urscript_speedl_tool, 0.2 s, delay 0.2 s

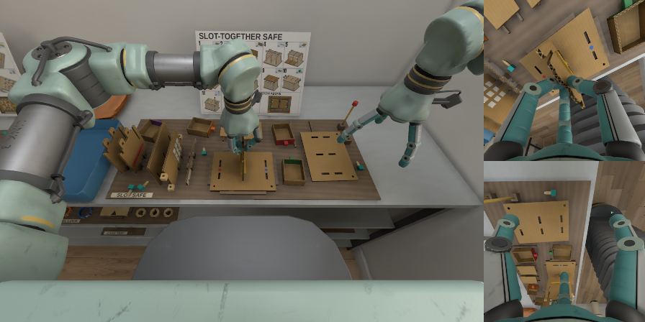R 334 360 323, 0 100 0, -51 0 -86, 142, tips 0 -82 147, 71 41 147, -71 41 147. L -2 425 349, 4 100 2, 100 -4 -5, 2, tips 0 13 146, 5 -4 145, -7 -3 146. Base. Head 0 54. Camera 557, 0 82 58, 100 0 0

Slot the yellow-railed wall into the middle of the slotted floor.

speedl(in_tool([0.000, 0.000, 0.000, 0.00, 0.00, 0.00]), a=5) # right
rq_move(0) # right
set_thumb([0.000, 0.000, 0.000]) # right
set_index([0.000, 0.000, 0.000]) # right
set_middle([0.000, 0.000, 0.000]) # right
speedl(in_tool([0.001, -0.001, 0.013, 0.00, 0.00, 0.00]), a=5) # left
rq_move(255) # left
set_thumb([0.000, 0.000, 0.000]) # left
set_index([0.000, 0.000, 0.000]) # left
set_middle([0.000, 0.000, 0.000]) # left
set_base([0.000, 0.000, 0.00])
set_head([0.00, 0.00])
